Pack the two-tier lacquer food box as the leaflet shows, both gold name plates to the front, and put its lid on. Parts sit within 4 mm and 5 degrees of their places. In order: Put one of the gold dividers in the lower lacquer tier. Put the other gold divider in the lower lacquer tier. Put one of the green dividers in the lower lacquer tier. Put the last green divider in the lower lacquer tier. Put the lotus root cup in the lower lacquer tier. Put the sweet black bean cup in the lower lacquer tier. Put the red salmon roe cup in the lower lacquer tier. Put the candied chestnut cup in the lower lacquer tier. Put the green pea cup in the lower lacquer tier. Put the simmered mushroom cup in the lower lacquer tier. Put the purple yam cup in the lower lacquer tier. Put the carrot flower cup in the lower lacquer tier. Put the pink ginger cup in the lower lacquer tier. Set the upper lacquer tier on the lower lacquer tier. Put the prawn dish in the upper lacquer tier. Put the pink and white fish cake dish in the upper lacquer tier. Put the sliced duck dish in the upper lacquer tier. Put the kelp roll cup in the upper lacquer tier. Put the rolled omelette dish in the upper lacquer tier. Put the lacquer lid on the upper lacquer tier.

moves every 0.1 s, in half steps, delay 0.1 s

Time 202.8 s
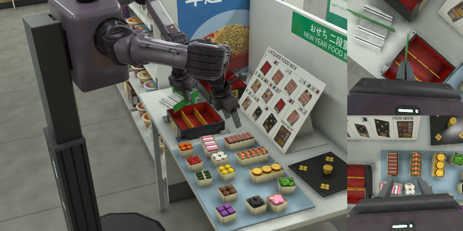C530 R546706586529595513541500409063e517612508 L507722661519595524576501435002e466611696

L520498462499536498500
L518498463500536500500
L518498463500534500500
L518498463500534500500
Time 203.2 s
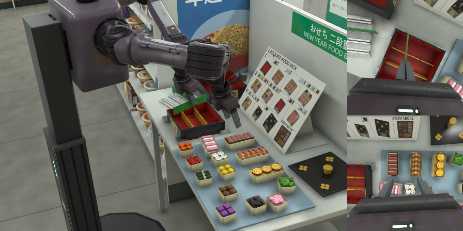C530 R546706586529595513541500409063e517612508 L512722653524595517556501417002e468610693

L518500463500534500500
L518504465499532498500e511496480
L516510470499528498500e511500480
L508520479500516500500
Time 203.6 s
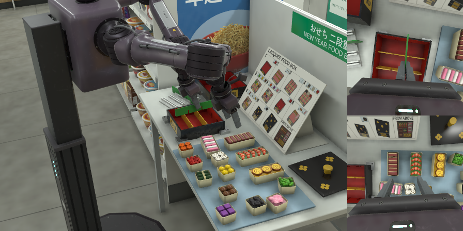C530 R546706586529595513541500409063e517612508 L517724645528595511534501406002e471610689

L502528487
L501518496
L497506499
hold
